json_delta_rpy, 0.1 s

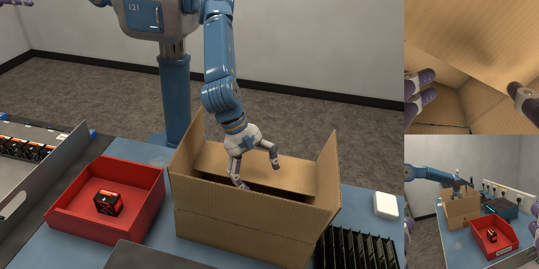R 542 -255 452, 36 93 -6, 93 -36 -3, 126, tips 0 -75 146, 12 74 147, -12 74 147. L 692 543 158, 5 48 -88, -64 69 33, 80, tips 0 49 145, 12 -48 147, -12 -48 147. Camera 1211 546 690, -75 -22 -63, -29 96 0

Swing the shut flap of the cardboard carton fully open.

{"left": {"position": {"x": -2.6, "y": 0.0, "z": -7.1}}}
